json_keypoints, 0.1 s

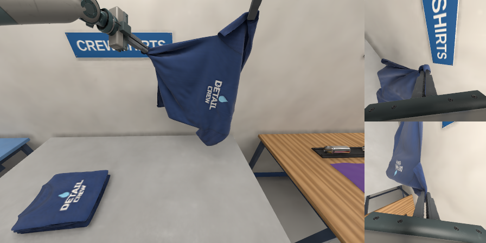R 706 -243 1634, 62 -18 -77, 74 -22 64, 6. L 823 181 1519, 78 -41 -47, 49 -6 87, 4. Base. Head 0 35. Camera 144 0 1571, 82 0 -58, 0 -100 0
{"right": {"points": [631.7, -222.4, 1726.3, 695.8, -240.5, 1625.6, 715.2, -246.2, 1642.5]}, "left": {"points": [729.8, 230.6, 1575.6, 829.3, 180.1, 1529.8, 817.4, 181.6, 1508.7]}, "base": [0.0, 0.0, 0.000], "head": [-0.001, 0.612]}

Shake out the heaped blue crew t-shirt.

{"right": {"points": [631.6, -222.9, 1696.7, 696.1, -241.2, 1596.3, 715.0, -246.7, 1612.8]}, "left": {"points": [730.2, 231.0, 1545.8, 828.8, 180.8, 1498.3, 819.0, 182.0, 1480.9]}, "base": [0.2, 0.0, 0.000], "head": [-0.001, 0.613]}
